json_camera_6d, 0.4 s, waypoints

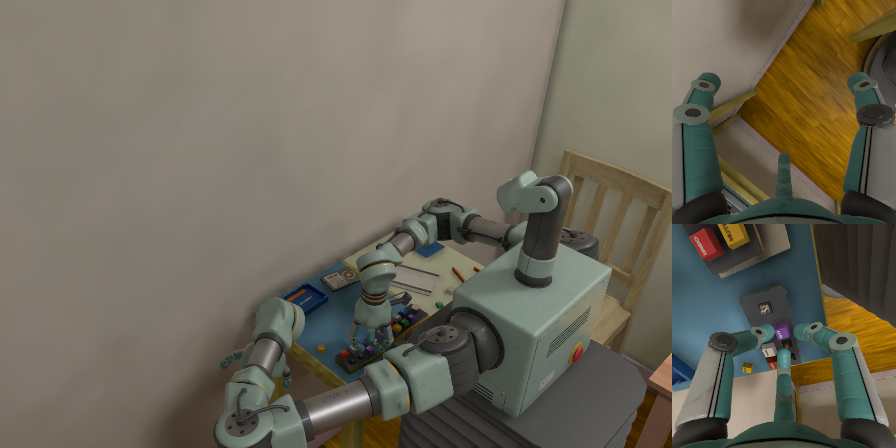R 84 292 1641, -3 81 58, -10 58 -81, 28, tips 0 -21 147, 18 11 146, -20 12 147. L -181 354 1445, -31 71 63, 88 -4 48, 142, tips 0 82 147, 71 -41 147, -71 -41 147. Base. Camera 1211, 2 -83 -56
{"right": {"position": [0.084, 0.292, 1.641], "rotation": [0.995, 0.078, -0.065, -0.098, 0.575, -0.812], "gripper": 0.028, "thumb": [0.000, -0.021, 0.147], "index": [0.018, 0.011, 0.146], "middle": [-0.020, 0.012, 0.147]}, "left": {"position": [-0.181, 0.354, 1.445], "rotation": [-0.362, -0.705, 0.609, 0.879, -0.040, 0.476], "gripper": 0.142, "thumb": [0.000, 0.082, 0.147], "index": [0.071, -0.041, 0.147], "middle": [-0.071, -0.041, 0.147]}, "base": [0.000, 0.000, 0.000]}

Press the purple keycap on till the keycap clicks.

{"right": {"position": [0.084, 0.291, 1.641], "rotation": [0.997, 0.063, -0.049, -0.076, 0.569, -0.819], "gripper": 0.034, "thumb": [0.000, -0.024, 0.146], "index": [0.020, 0.012, 0.147], "middle": [-0.020, 0.012, 0.147]}, "left": {"position": [-0.181, 0.354, 1.445], "rotation": [-0.362, -0.705, 0.610, 0.878, -0.040, 0.476], "gripper": 0.142, "thumb": [0.000, 0.082, 0.147], "index": [0.071, -0.041, 0.147], "middle": [-0.071, -0.041, 0.147]}, "base": [0.000, 0.000, 0.000]}
